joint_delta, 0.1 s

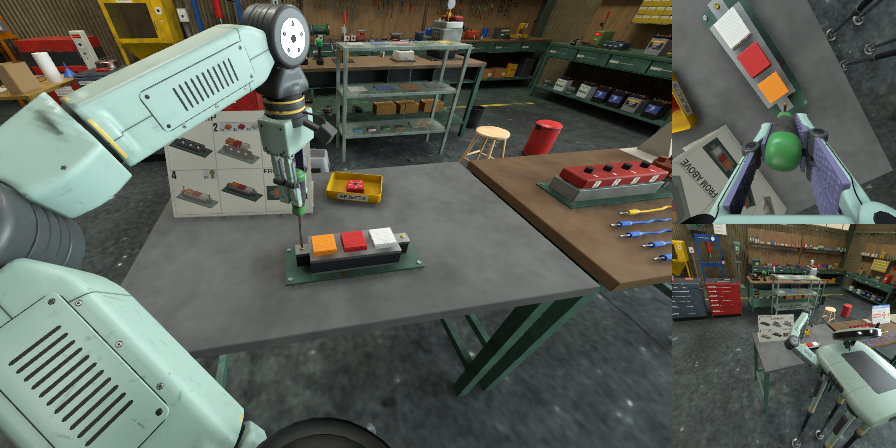R joints -59 117 69 96 60 104 75, 678 19 219, 2 -1 -100, -85 52 -2, 28. Torso joints 617. Base. Head -7 40. Camera 240 -10 496, 76 -9 -64, -11 -99 0

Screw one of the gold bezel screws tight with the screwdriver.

R501509507499499497196498
